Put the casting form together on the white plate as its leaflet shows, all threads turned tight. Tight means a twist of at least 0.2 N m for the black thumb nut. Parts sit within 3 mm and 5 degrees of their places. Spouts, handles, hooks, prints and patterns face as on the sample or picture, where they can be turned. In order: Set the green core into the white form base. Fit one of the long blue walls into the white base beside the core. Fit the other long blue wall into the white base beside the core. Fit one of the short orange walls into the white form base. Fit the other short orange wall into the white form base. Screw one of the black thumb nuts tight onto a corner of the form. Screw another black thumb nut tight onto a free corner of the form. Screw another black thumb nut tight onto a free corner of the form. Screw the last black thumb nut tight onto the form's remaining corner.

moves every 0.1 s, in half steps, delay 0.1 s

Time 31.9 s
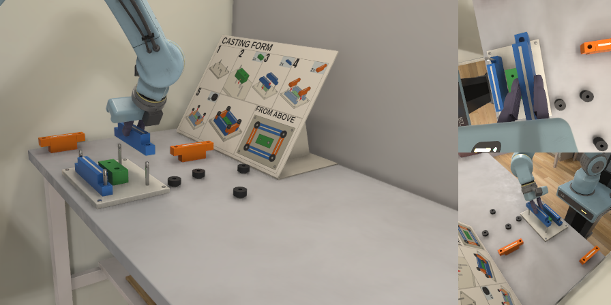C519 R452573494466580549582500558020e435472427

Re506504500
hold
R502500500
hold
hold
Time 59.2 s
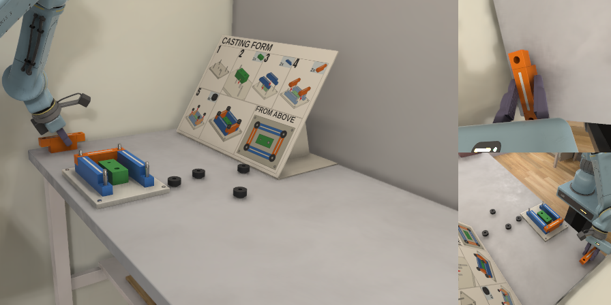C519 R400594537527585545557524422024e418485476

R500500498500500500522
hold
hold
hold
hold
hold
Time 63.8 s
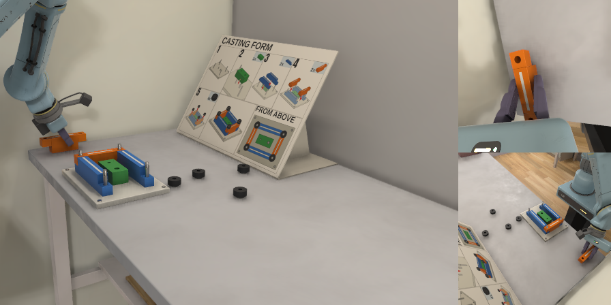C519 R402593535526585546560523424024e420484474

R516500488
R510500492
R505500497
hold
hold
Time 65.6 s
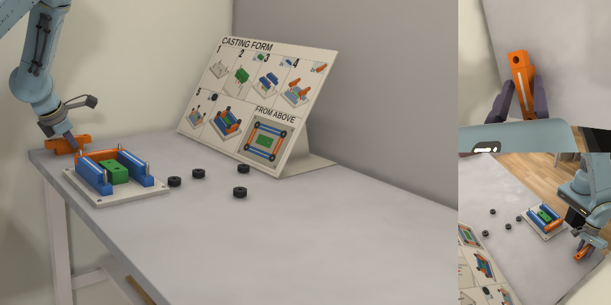C519 R406594532527586543560520423034e419483473

R495500495472498495500
R495498497476498496500
R494498499483500496500
R496500499490500498500
hold
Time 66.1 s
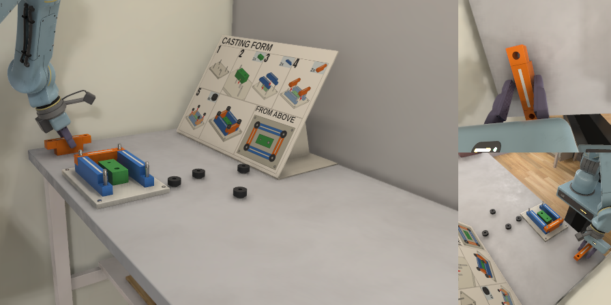C519 R404594531531591526561502421034e412481476

hold
R500500500500500500466
hold
hold
hold
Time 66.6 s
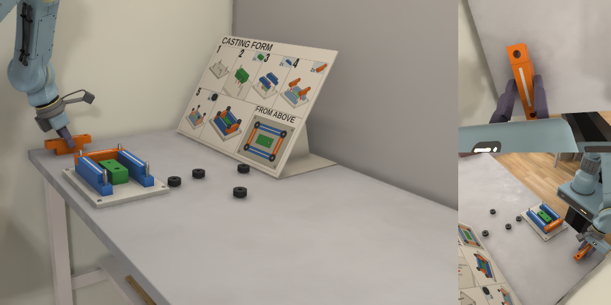C519 R404594531531592525562501421023e412481476

hold
hold
hold
hold
R500490500
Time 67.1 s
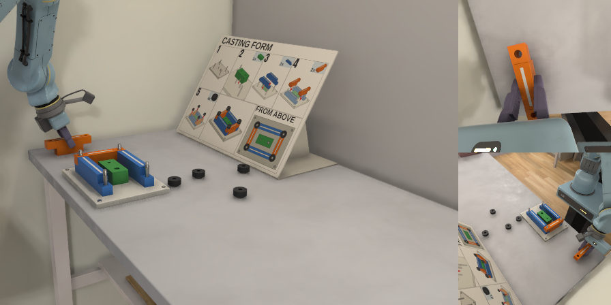C519 R404594531531592525562501421020e412481476

R500478498
R504460493
R512448485
R525450465500502500500e504462445
R541460446
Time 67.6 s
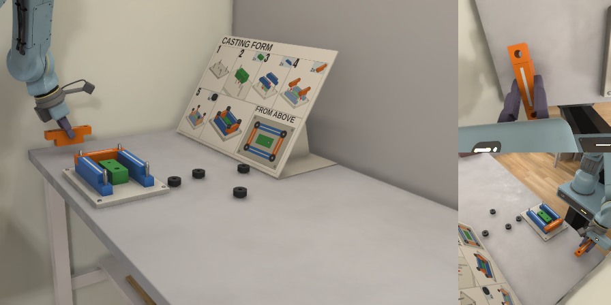C519 R405586530531592525562501421020e411475470

R555472430
R562478419500502502500
R568482414e509468424
R566484414500502500500e507472425
R566484412e499472425
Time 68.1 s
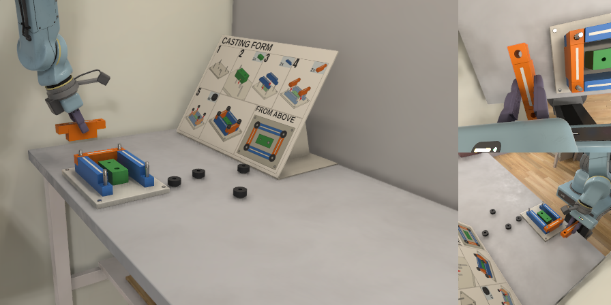C519 R420578511530592525561501420020e413465451

R565482416498502500500e491476430
R568482414498504500500e488478433
R566484414e487480437
R566484414
R565484416500502500500
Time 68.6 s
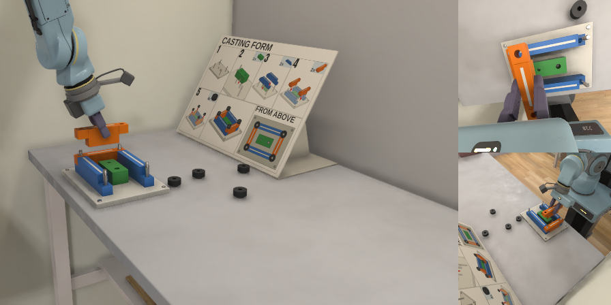C519 R439574487531592524559501419020e411459431

R556494426
R547508440
R531524460e534512482
R516536479e547520487
R506534493
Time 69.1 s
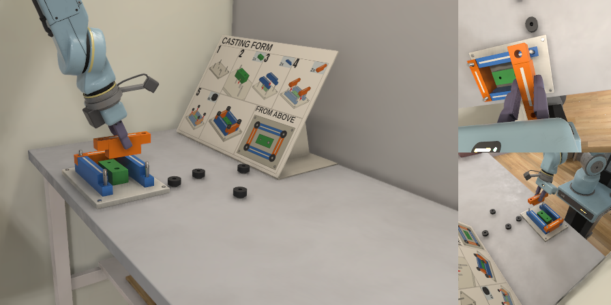C519 R453574469531592524558501419020e413458421

R500524498500502500500
R500512500
R500504502500500500500
hold
hold
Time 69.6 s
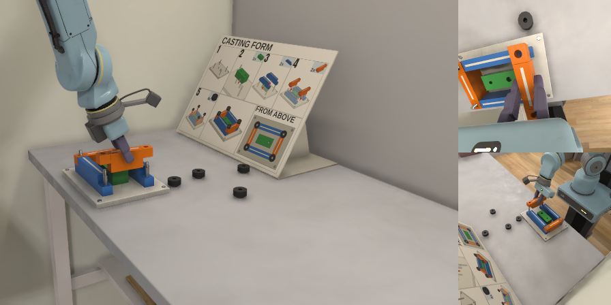C519 R454580468532592523558501418020e421462420

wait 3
R502500500
R502502500
R502506500500500498500
R502510500
R502514500
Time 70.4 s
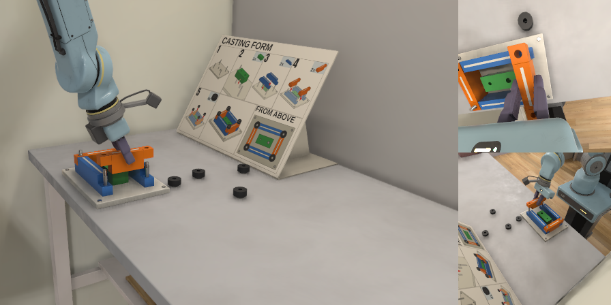C519 R454581468532592523558501418020e422462419

R500516500
R500518500
R500516500
R500514498
R499510498
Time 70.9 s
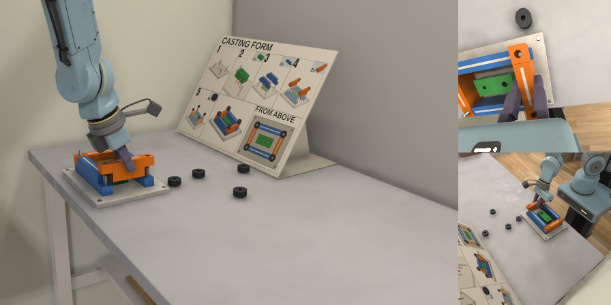C519 R454585469532592524558501418020e429466418

R500508498
R500506498
R500504500
hold
R498504501
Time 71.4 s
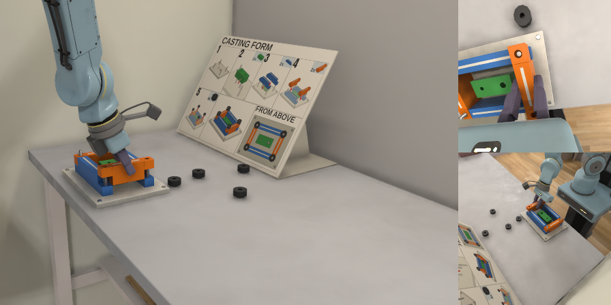C519 R454586468532592524558501418020e431468418

hold
R500506502
R500506500
hold
hold
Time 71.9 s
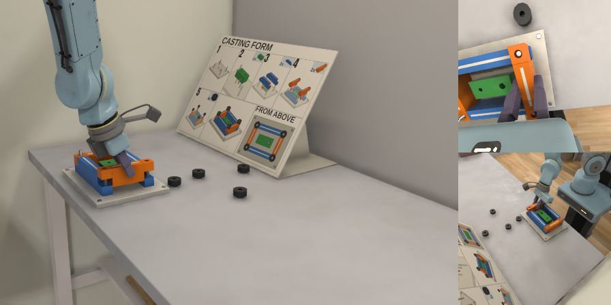C519 R454588469532592524558501418020e432469418

hold
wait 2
R500504500
R500508500
R500512500
R500516500
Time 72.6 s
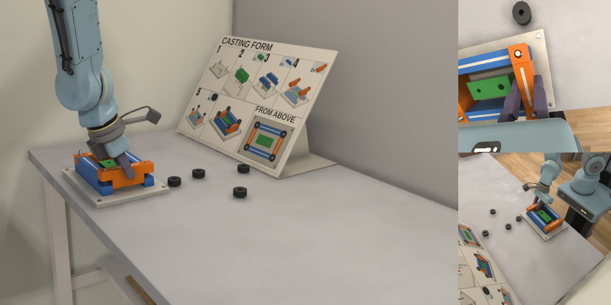C519 R454589469532592524558501418020e433470417

R502514499
R502510499
R500504500
hold
hold
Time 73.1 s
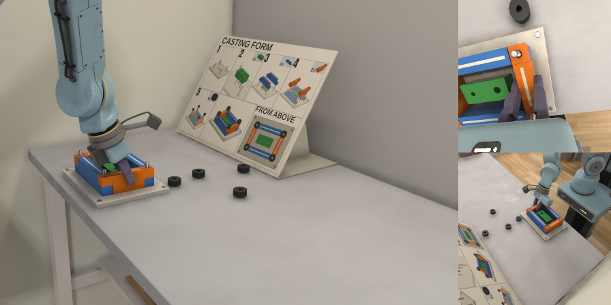C519 R454591469532592524558501418020e437473417

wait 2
R500502500498498500510
R500502500498498500506
R500502500500500500500
hold
R500498498
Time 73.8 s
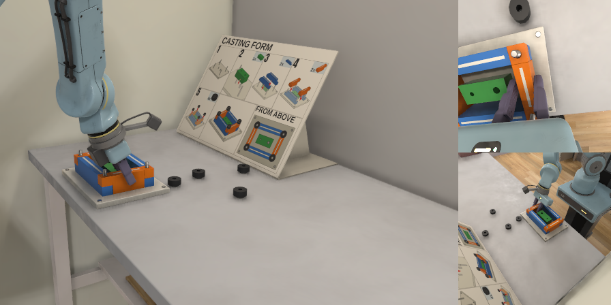C519 R454591469532592523558500419026e437473417

R503496497
R503484497
R500466498
R500454502500496502500
R501454502498488501500
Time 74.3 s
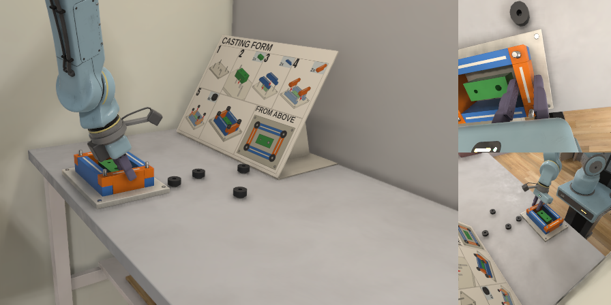C519 R455587468532592523558500419026e432469417

R503456505498482501520
R503470505500482502500
R504486507500484502500e477488517
R505498503498486501500e496498507
R503498505498484501500
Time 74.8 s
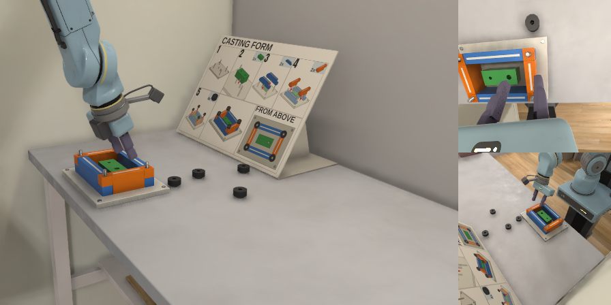C519 R455578469527593526569500428046e417460423

R501500504498484501500e512504485
R503500503498484501500
R503498503498484501500
R501496502498484501500
R501498504500484502500
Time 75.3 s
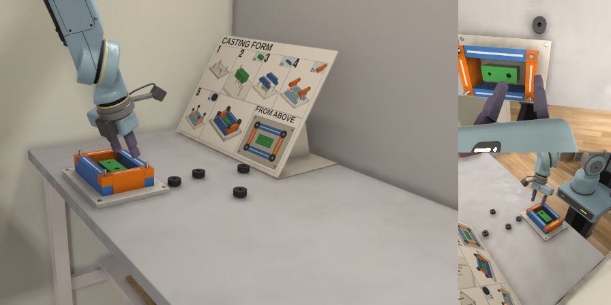C519 R456578470523593528579499438046e421462418

R503500505500484502500e519510476
R504502507498474501500
R505504512493456502500
R510504511493444504500
R511504515491432504500
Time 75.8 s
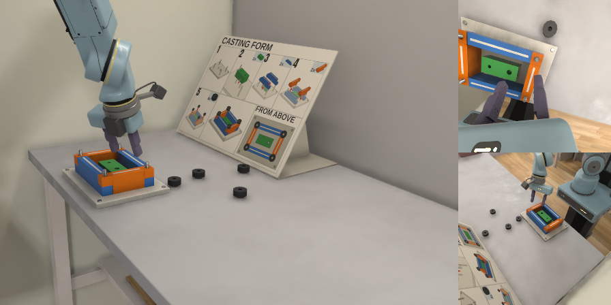C519 R457578472514594530592499460046e431468406

R511508519489416501500
R515510520488406499500
R520508520486400497500
R518508519487398495500
R518510519489402493500e552570524
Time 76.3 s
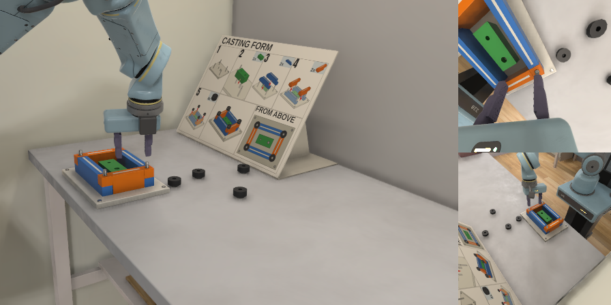C519 R461579477492597521592499539046e453492394

R520508520490402491500e543562532
R524508521493402488500e534554536
R524508521495400486500e529550530
R524508521497400487500e528552528
R522510520499402487500e525552523
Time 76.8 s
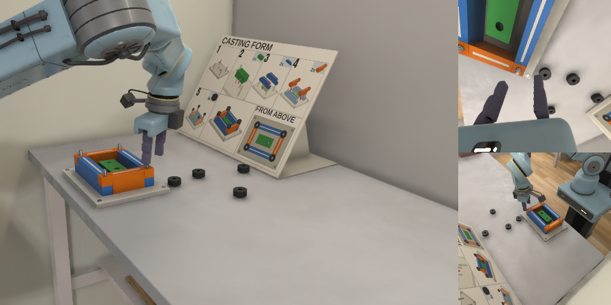C519 R467581482490599504523498597046e464509402

R520516520501412488500e522554518
R516524517503430488500e519554513
R512534511502454492500e515548506
R507536506501474496500e512540503
R501528502500490498500e508528502
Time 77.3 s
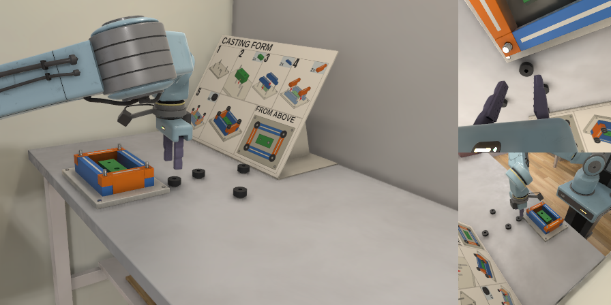C519 R472587487499600501452499588046e470523406

R500520500
hold
hold
hold
hold
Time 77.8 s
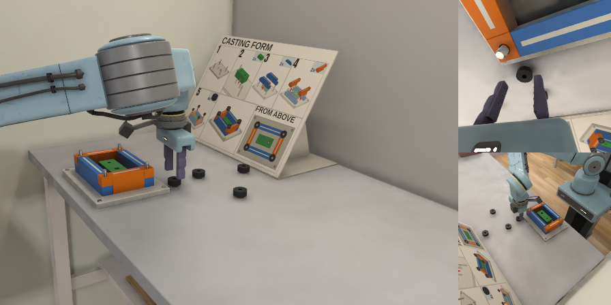C519 R472591487500600501448499586046e471528406

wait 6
R502508500
R504518499
R504524499500502500500
R503526497
R500520498
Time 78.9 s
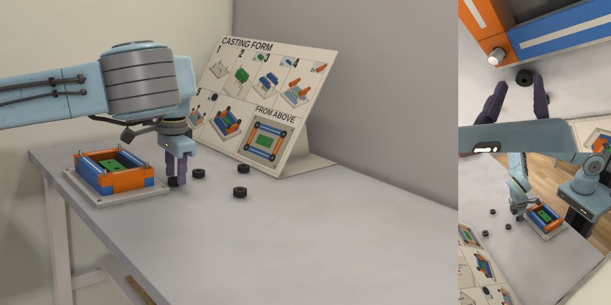C519 R473595487500600501449499586046e471530406

R500510498
R500504500
hold
hold
R500500500500500500460
R500500500500500500460
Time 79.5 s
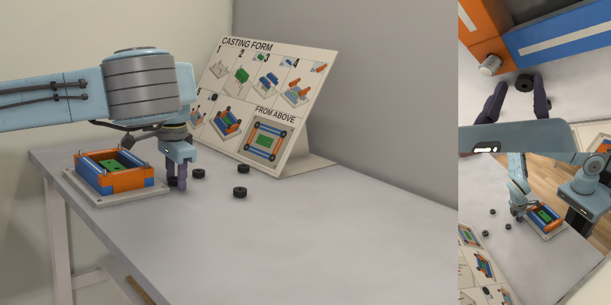C519 R473597487500600501449499586046e472532406

R500500500500500500460
R500500500500500500461
hold
hold
hold
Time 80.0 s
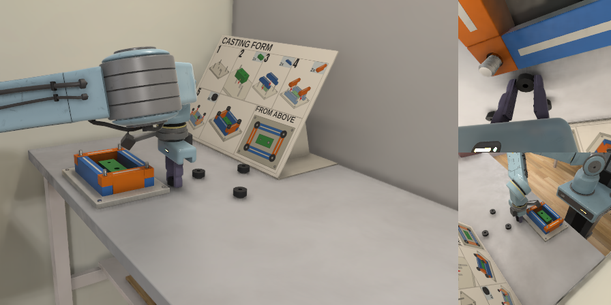C519 R473597487500600501449499586027e472532406

hold
R500494500
R500484500
R500468500e496482499
R500450500e493468496
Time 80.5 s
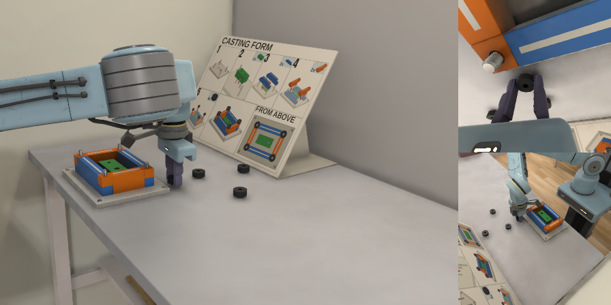C519 R473596487500600501449499586027e472530406

R502432500e488452499
R502422500e484444498
R500420500e482444497
R498428500
R500448500
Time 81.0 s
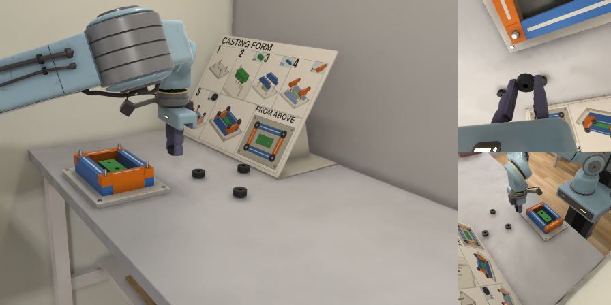C519 R473575487500600501449499586027e467515405

R502466500
R500486500
hold
hold
hold
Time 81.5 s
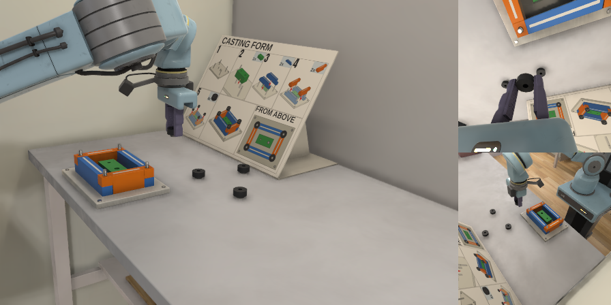C519 R473569487500600501449499586027e466512405

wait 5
R509494504506506483500
R519488507513514464500e491484485
R525480508518520447500e486474484
R532476512522524438500e482466491
R531470516528522433500e482464497
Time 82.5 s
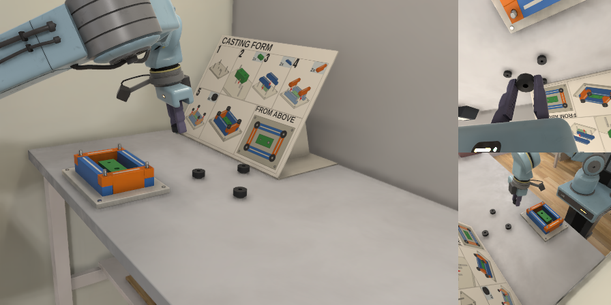C519 R477567488524597508458503590027e464508403

R529464516530516431500e485470502
R524458519534506430500e494486500
R517452521534494432500e503506495
R507452522526476439500e513530483
R498456524516460446500
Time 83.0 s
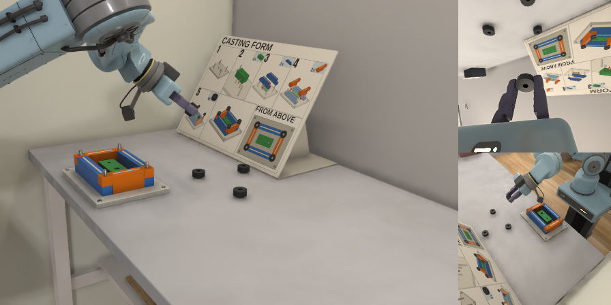C519 R483557493577558528468497595027e461503402

R490466522499448454500
R482478520483440463500
R477490517471438468500e489506439
R477498510466438473500e480490443
R477504509465438475500
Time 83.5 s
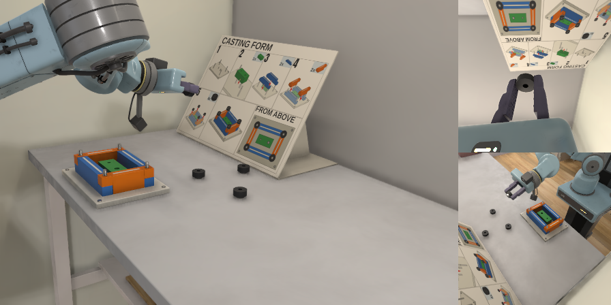C519 R479549499570530565429521567027e462510390

R476506504468438473500
R475510502469436469500
R472510497472434466500
R472512495472432464500
R473516491475432462500
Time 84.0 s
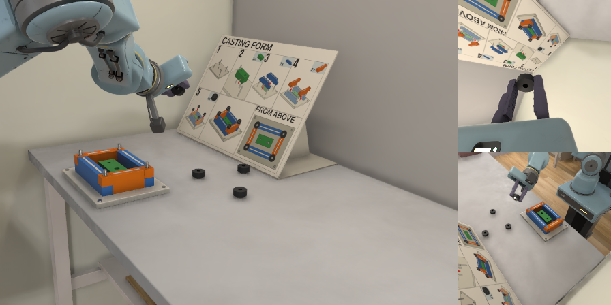C519 R472551500534538586417556508027e454500381

R474518487477432461500
R476520481479432462500
R477524478477434463500
R478528474475436462500e490476522
R481534468468438463500e484462537
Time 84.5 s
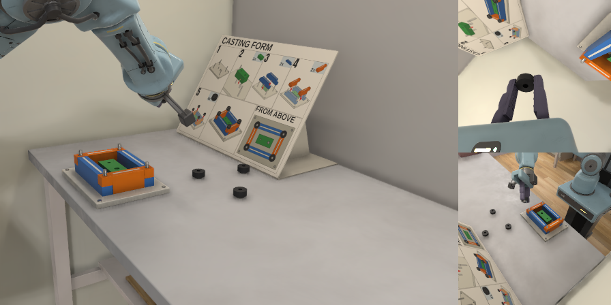C519 R464556496495552585456575451027e450495381

R485538463462440463500e481450551
R490540458455448466500e479450559
R497542456448456468500e474446570
R502544453444466469500
R505542456445476471500
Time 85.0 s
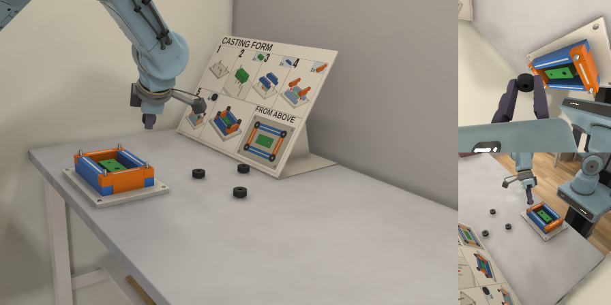C519 R461567485480584551515554417027e445483394

R507538458447482472500
R510532461453486475500
R507524471464490480500
R505516481477494486500
R502506490487498493500
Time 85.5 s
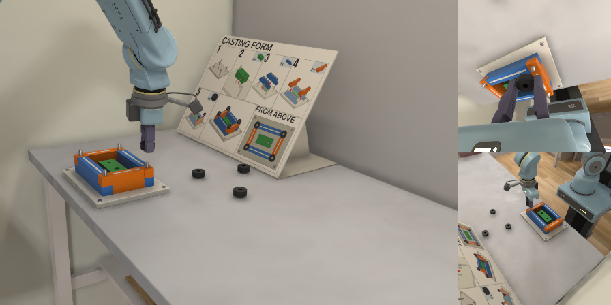C519 R463578474498600505539505408027e436471419

R500502498
hold
R500500502500500500500
hold
R500500500
